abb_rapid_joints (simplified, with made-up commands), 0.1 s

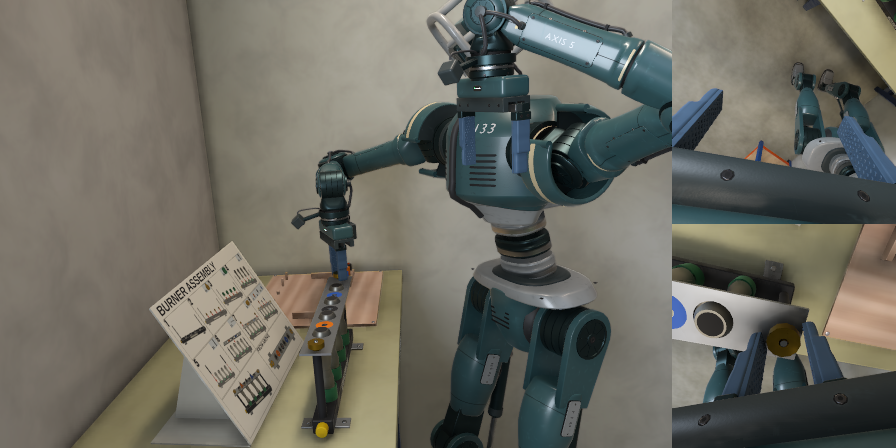R joints 63 57 -74 128 -105 93 73, 344 -206 171, 0 0 -100, -7 -100 0, 36. L joints 146 70 -103 119 127 -115 54, 289 308 475, 1 0 -100, 0 -100 0, 110. Torso joints 477. Base. Camera 842 1045 615, -36 -90 -24, -92 39 -8
T_ROB_R: MoveAbsJ [63.4,57.0,-74.2,128.3,-105.2,93.4,73.1], v10, fine, tool0;
T_ROB_R: g_MoveTo 35.9;
T_ROB_L: MoveAbsJ [146.5,70.5,-103.2,118.5,127.1,-115.3,54.4], v10, fine, tool0;
T_ROB_L: g_MoveTo 110.0;
Set_torso [477.4];
Set_base [0.0,0.0,0.0];

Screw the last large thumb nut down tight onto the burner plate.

T_ROB_R: MoveAbsJ [64.5,57.2,-75.4,128.3,-104.9,92.9,46.8], v50, fine, tool0;
